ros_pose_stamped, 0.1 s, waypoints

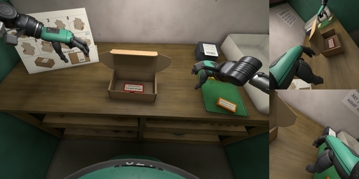R 474 -253 123, 11 8 -99, 99 -10 10, 68, tips 15 5 125, 24 88 125, 7 88 125, -10 40 66, -21 39 60. L 509 282 202, 7 -17 -98, -30 94 -18, 80, tips 15 1 125, 24 -94 126, 6 -94 126, -10 -40 66, -21 -39 59. Base. Head 3 50. Camera 107 4 540, 58 4 -82, 6 -100 0
right_pose: {position: {x: 0.4743, y: -0.2526, z: 0.1232}, orientation: {x: 0.740, y: 0.669, z: 0.066, w: 0.007}}
right_gripper: {position: 0.0677}
right_thumb: {thumb_x: 0.0150, thumb_y: 0.0055, thumb_z: 0.1246}
right_index: {index_x: 0.0237, index_y: 0.0881, index_z: 0.1254}
right_middle: {middle_x: 0.0067, middle_y: 0.0884, middle_z: 0.1254}
right_ring: {ring_x: -0.0098, ring_y: 0.0404, ring_z: 0.0661}
right_little: {little_x: -0.0215, little_y: 0.0395, little_z: 0.0596}
left_pose: {position: {x: 0.5090, y: 0.2817, z: 0.2021}, orientation: {x: -0.157, y: 0.984, z: -0.088, w: 0.019}}
left_gripper: {position: 0.0798}
left_thumb: {thumb_x: 0.0148, thumb_y: 0.0009, thumb_z: 0.1248}
left_index: {index_x: 0.0236, index_y: -0.0940, index_z: 0.1256}
left_middle: {middle_x: 0.0063, middle_y: -0.0938, middle_z: 0.1256}
left_ring: {ring_x: -0.0098, ring_y: -0.0402, ring_z: 0.0659}
left_little: {little_x: -0.0215, little_y: -0.0394, little_z: 0.0592}
base: {forward: 0.0000, left: 0.0000, turn_left: 0.000}
head: {pan: 0.056, tilt: 0.879}

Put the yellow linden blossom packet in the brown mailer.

right_pose: {position: {x: 0.5481, y: -0.3896, z: 0.1122}, orientation: {x: 0.780, y: 0.623, z: 0.056, w: 0.020}}
right_gripper: {position: 0.0680}
right_thumb: {thumb_x: 0.0151, thumb_y: 0.0048, thumb_z: 0.1246}
right_index: {index_x: 0.0237, index_y: 0.0886, index_z: 0.1254}
right_middle: {middle_x: 0.0066, middle_y: 0.0885, middle_z: 0.1254}
right_ring: {ring_x: -0.0098, ring_y: 0.0406, ring_z: 0.0653}
right_little: {little_x: -0.0209, little_y: 0.0395, little_z: 0.0589}
left_pose: {position: {x: 0.5092, y: 0.2820, z: 0.2019}, orientation: {x: -0.158, y: 0.983, z: -0.089, w: 0.019}}
left_gripper: {position: 0.0787}
left_thumb: {thumb_x: 0.0149, thumb_y: 0.0008, thumb_z: 0.1248}
left_index: {index_x: 0.0236, index_y: -0.0939, index_z: 0.1255}
left_middle: {middle_x: 0.0063, middle_y: -0.0939, middle_z: 0.1257}
left_ring: {ring_x: -0.0099, ring_y: -0.0403, ring_z: 0.0661}
left_little: {little_x: -0.0210, little_y: -0.0395, little_z: 0.0594}
base: {forward: 0.0002, left: 0.0002, turn_left: 0.000}
head: {pan: 0.064, tilt: 0.880}
